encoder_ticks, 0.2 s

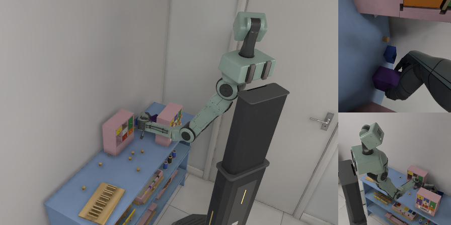R joints -28 20 59 -69 -60 18, 691 87 68, 23 -83 -51, 96 27 0, 44, tips 20 13 148, 20 99 150, 8 52 89, -13 48 79. Torso joints 756. Base. Camera -850 931 1375, 69 -44 -57, -49 -87 8
1729,2274,2722,1266,1369,2258,44,20,13,148,20,99,150,8,52,89,-13,48,79,756,0,0,2048

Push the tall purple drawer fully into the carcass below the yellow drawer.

1728,2273,2723,1267,1369,2258,40,20,17,148,20,96,150,8,52,89,-13,48,80,756,0,0,2048
